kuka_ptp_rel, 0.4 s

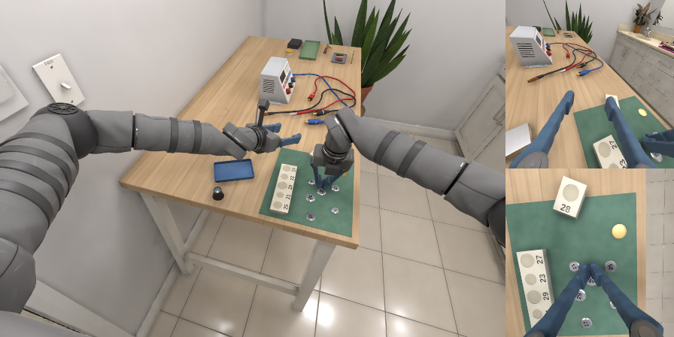R joints 72 20 -84 76 -144 96 26, 636 -78 15, 19 1 -98, 3 -100 0, 0. L joints 81 33 -106 89 14 -31 -84, 742 59 105, 79 -45 -42, -50 -87 -1, 64. Camera 98 18 605, 67 16 -72, 23 -97 0

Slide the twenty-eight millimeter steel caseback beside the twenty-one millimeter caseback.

R: PTP_REL {A1 -0.09, A2 4.56, A3 -1.76, A4 10.05, A5 1.25, A6 -0.99, A7 -5.16}
